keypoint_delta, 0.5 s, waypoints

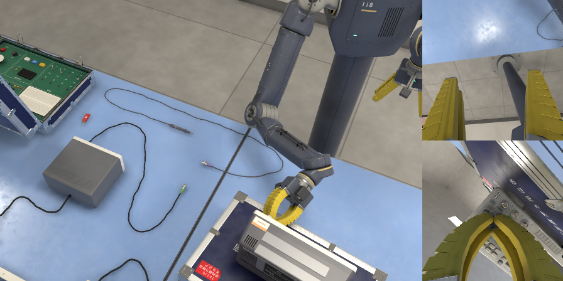R 184 1164 606, -67 21 -71, 67 60 -44, 0. L 581 975 908, 0 100 0, -89 0 45, 110. Camera 1388, 1 79 62, 100 -1 0

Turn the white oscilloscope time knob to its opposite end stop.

R492496503525524483531502479 L500500500
